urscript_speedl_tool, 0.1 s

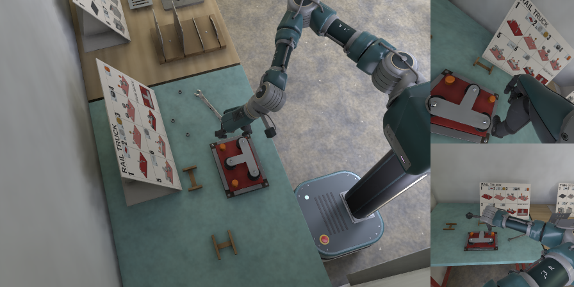R 58 1134 552, 0 100 0, -99 0 -16, 34, tips 15 11 115, 16 76 108, 6 43 74, -10 40 66, -21 39 60. Base. Camera 1245, 0 91 42, 100 0 0

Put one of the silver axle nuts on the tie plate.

speedl(in_tool([-0.054, 0.105, 0.041, 0.00, 0.00, 0.30]), a=5)
rq_move(201)
set_thumb([0.003, 0.045, 0.002])
set_index([0.000, 0.000, 0.000])
set_middle([0.000, 0.000, 0.000])
set_ring([0.000, 0.000, 0.000])
set_little([0.000, 0.000, 0.000])
set_base([0.000, 0.000, 0.00])
